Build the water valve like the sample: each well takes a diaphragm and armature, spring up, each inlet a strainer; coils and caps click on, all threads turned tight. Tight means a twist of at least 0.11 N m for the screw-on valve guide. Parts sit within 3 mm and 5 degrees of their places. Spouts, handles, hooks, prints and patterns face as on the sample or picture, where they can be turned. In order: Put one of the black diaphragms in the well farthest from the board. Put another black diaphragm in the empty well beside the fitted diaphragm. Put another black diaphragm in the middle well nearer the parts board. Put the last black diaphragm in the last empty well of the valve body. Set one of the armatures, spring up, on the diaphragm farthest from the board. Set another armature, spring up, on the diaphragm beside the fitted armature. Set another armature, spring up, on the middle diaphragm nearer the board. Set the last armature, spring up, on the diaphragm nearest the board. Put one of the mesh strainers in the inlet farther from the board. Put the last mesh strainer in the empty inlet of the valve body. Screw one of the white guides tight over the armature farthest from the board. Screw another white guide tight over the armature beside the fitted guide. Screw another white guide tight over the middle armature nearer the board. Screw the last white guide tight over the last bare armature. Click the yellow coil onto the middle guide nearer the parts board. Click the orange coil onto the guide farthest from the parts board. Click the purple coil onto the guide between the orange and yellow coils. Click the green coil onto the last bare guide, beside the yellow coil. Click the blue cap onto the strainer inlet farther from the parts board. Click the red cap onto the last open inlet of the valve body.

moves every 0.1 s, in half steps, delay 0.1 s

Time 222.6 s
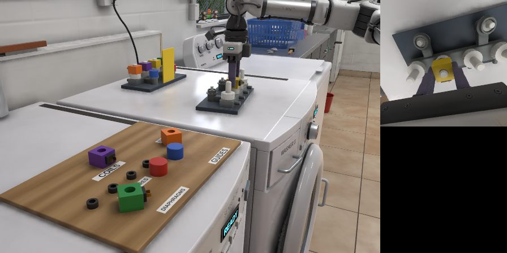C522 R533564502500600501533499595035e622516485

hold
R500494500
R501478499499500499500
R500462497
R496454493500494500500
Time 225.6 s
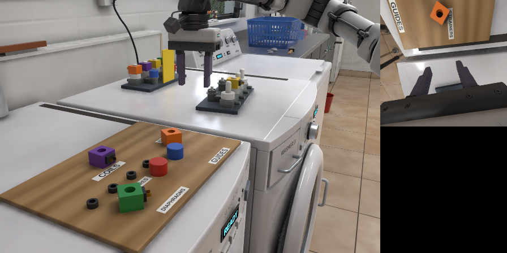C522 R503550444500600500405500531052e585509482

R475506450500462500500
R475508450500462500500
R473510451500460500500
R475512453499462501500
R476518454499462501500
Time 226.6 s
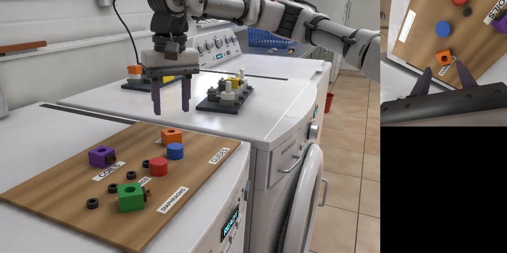C522 R492560422500600500407500464052e564515475

R501520499499488501500
hold
R500500500500500500500
hold
R500502500
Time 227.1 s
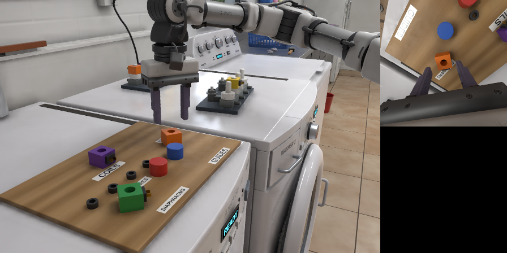C522 R492563421500600500410500457052e564518475

R499514501
R499528501500502500500
R500540500
R500546500500502500500
R500538500
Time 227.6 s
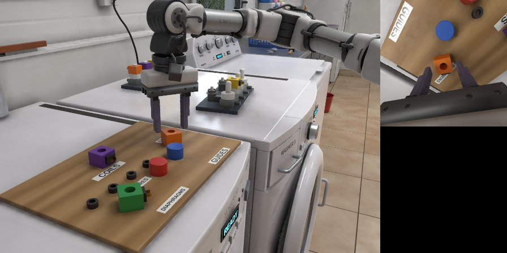C522 R491570422500600500409500458052e563520476

R500526500500500500471
R500514500
hold
R500502500
hold
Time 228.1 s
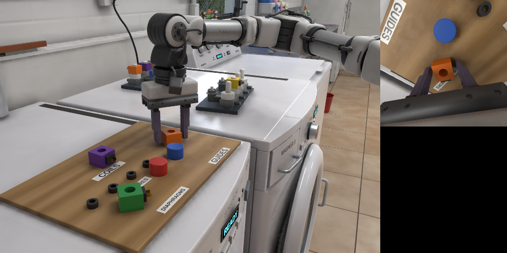C522 R491575422500600500409500458050e563523476

hold
hold
hold
R500484500500510500500
R501464501500522500500
R504442507500530500500
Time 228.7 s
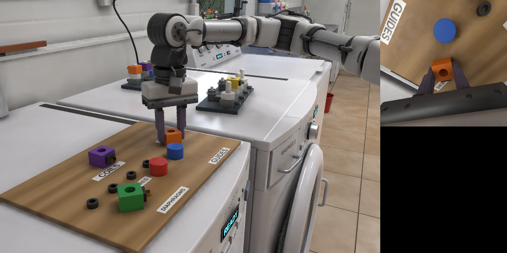C522 R491575422500600500409500458035e563523476

R508430517500536500500
R513430532500538500500
R519436543500538500500
R525446553500538500500
R529458560500538500500
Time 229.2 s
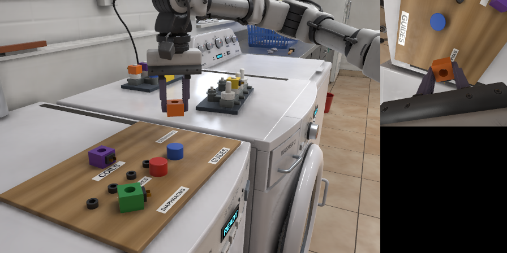C522 R494558427500600500401500490035e569514477

R533470567501538499500
R533478570501538499500
R533486573500536500500
R533492573500536500500
R536498573500538500500
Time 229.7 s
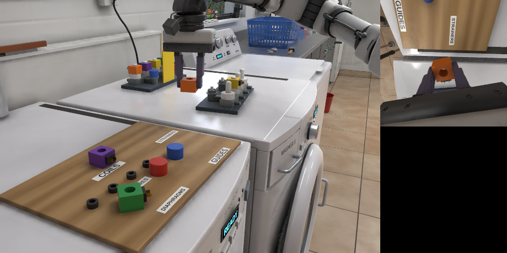C522 R502550445500600500403500524035e583510481

R536500573500538500500
R536500573500538500500
R535500575501538499500
R535500575501538499500
R533500573501536499500
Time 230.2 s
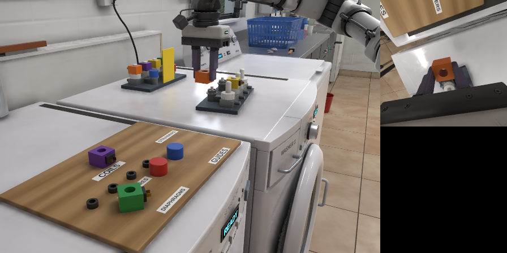C522 R511550464500600500416500555035e598509484

R535500572500536500500
R536500573500538500500
R536500573501538501500
R535498575503538500500
R533498573501538499500
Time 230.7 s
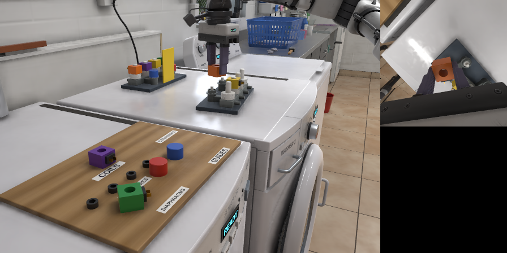C522 R520550483500600500439500579035e609509485

R535500572500538500500
R535502572500536500500
R536500573500536500500
R535500575500538500500
R535500575501538499500
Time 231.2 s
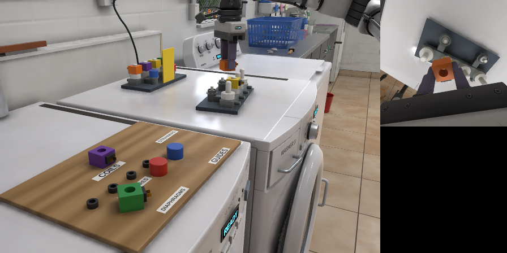C522 R529550502500600500469500595035e616509484

R536500573501538499500
R536500573503538500500
R536500573501538501500
R535500572500536500500
R532502566500536500500
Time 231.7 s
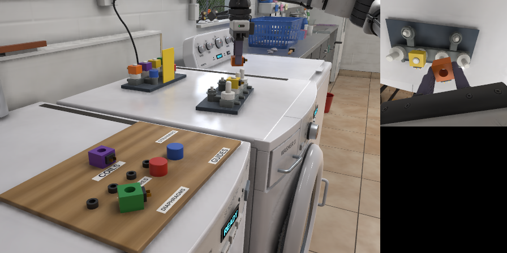C522 R538550521500600500503500600035e619509484

R525506556501536499500
R517514536501530499500
R507518516501522499500
R501516504501512501500
R500506500
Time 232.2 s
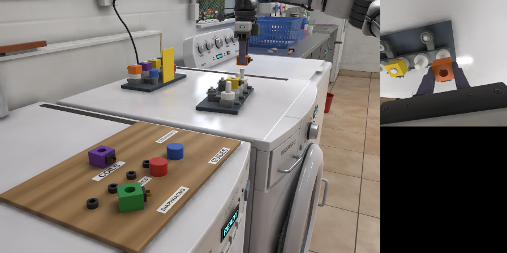C522 R544552533501600500531500595035e618510484

hold
hold
R499500499
R499504499
R499510499
R499512499
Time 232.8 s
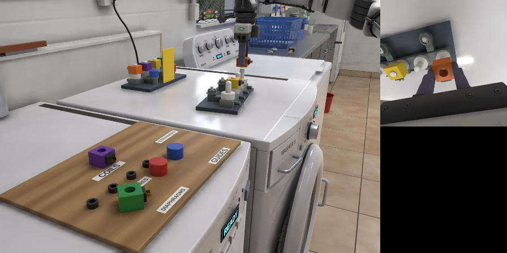C522 R544553533500600500533500595035e619510484

R499512499e498512504
R500510500
R500512500
R500512500
R500512500
